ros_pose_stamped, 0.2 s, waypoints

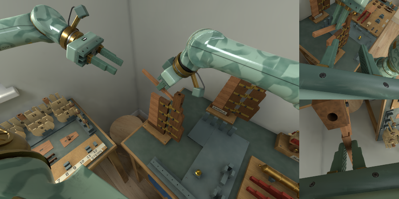R 474 177 308, 14 53 -84, -97 25 -1, 12. L 390 303 399, 24 -84 -49, -96 -27 0, 41. Base. Camera 130 39 609, 62 34 -71, 48 -88 0
right_pose: {position: {x: 0.4744, y: 0.1772, z: 0.3085}, orientation: {x: -0.590, y: 0.756, z: 0.171, w: 0.226}}
right_gripper: {position: 0.0119}
left_pose: {position: {x: 0.3900, y: 0.3030, z: 0.3992}, orientation: {x: 0.691, y: -0.520, z: 0.401, w: 0.304}}
left_gripper: {position: 0.0410}
base: {forward: 0.0000, left: 0.0000, turn_left: 0.000}

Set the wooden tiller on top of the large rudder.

right_pose: {position: {x: 0.4741, y: 0.1771, z: 0.3101}, orientation: {x: -0.594, y: 0.755, z: 0.168, w: 0.220}}
right_gripper: {position: 0.0000}
left_pose: {position: {x: 0.3900, y: 0.3029, z: 0.3993}, orientation: {x: 0.691, y: -0.520, z: 0.400, w: 0.304}}
